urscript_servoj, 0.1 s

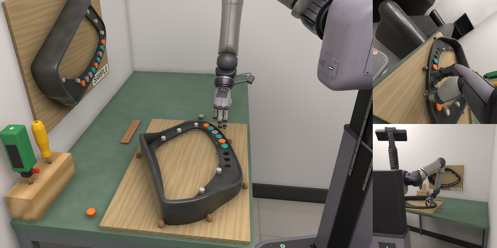R joints 130 39 -11 125 -104 22 -1, 333 -193 55, 1 0 -100, 38 92 0, 26, tips 13 20 105, 20 59 106, 5 58 105, -9 34 55. Torso joints 805. Base. Camera 571 729 583, -11 -87 -49, -99 13 -1
servoj([2.2738, 0.6732, -0.1937, 2.1817, -1.8176, 0.3891, -0.0129])
rq_move(174)
set_thumb([0.013, 0.020, 0.105])
set_index([0.020, 0.059, 0.106])
set_middle([0.005, 0.058, 0.105])
set_ring([-0.009, 0.034, 0.055])
set_torso([0.805])
set_base([0.000, 0.000, 0.0000])

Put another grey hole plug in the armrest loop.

servoj([2.2671, 0.6076, -0.4184, 2.0574, -2.0685, 0.6556, 0.1159])
rq_move(173)
set_index([0.020, 0.058, 0.106])
set_ring([-0.008, 0.034, 0.056])
set_base([0.000, 0.000, -0.0003])
